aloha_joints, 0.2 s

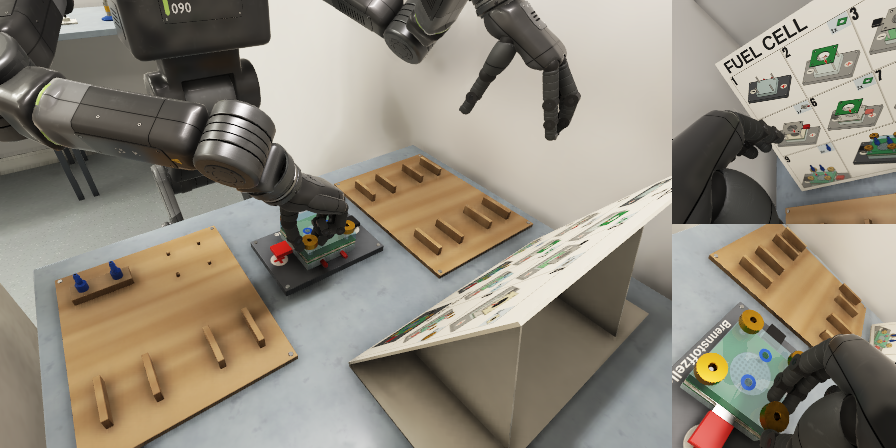R joints 70 22 -77 67 102 -66 -60, 519 -32 60, 0 0 -100, -9 100 0, 20, tips 14 26 125, 24 62 125, 6 60 126, -10 40 66, -22 39 60. L joints 66 23 -37 82 25 -100 44, 618 225 235, 0 -1 -100, -94 -33 0, 96, tips 15 12 123, 21 -106 124, 4 -106 125, -13 -107 122, -28 -105 102. Torso joints 356. Base. Camera 889 -249 446, -63 45 -64, 56 83 3
[1.156, 0.409, -0.644, 1.426, 0.443, -1.749, 0.767, 1.00, 0.015, 0.012, 0.123, 0.021, -0.106, 0.124, 0.004, -0.106, 0.125, -0.013, -0.107, 0.122, -0.028, -0.105, 0.102, 1.230, 0.383, -1.344, 1.163, 1.782, -1.153, -1.040, 0.21, 0.014, 0.026, 0.125, 0.024, 0.062, 0.125, 0.006, 0.060, 0.126, -0.010, 0.040, 0.066, -0.022, 0.039, 0.060, 0.356, 0.000, 0.000, 0.000]

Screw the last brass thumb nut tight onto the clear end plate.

[1.154, 0.410, -0.644, 1.426, 0.443, -1.748, 0.767, 1.00, 0.015, 0.012, 0.123, 0.021, -0.106, 0.124, 0.004, -0.106, 0.125, -0.013, -0.106, 0.122, -0.028, -0.105, 0.102, 1.238, 0.496, -1.427, 1.402, 1.559, -0.900, -0.470, 0.03, 0.017, 0.044, 0.120, 0.022, 0.054, 0.123, 0.006, 0.055, 0.122, -0.010, 0.040, 0.063, -0.021, 0.039, 0.057, 0.356, 0.000, 0.000, 0.000]
